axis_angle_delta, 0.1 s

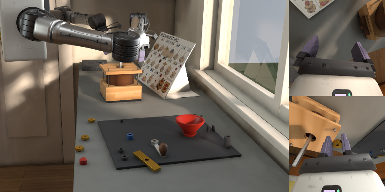R 488 -168 204, 0 0 -100, 52 -85 0, 27. L 464 180 180, 37 -33 -87, -67 -75 0, 94. Base. Camera -89 -1795 563, 34 89 -30, 94 -35 2

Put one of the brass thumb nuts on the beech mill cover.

right position: 1.0 5.2 1.8; rotation: 0.17 0.17 -0.97 2.1; gripper: 0.0
left position: 0.0 0.0 0.0; rotation: 0.07 -0.99 0.13 0.1
base: 0.0 0.0 0.0
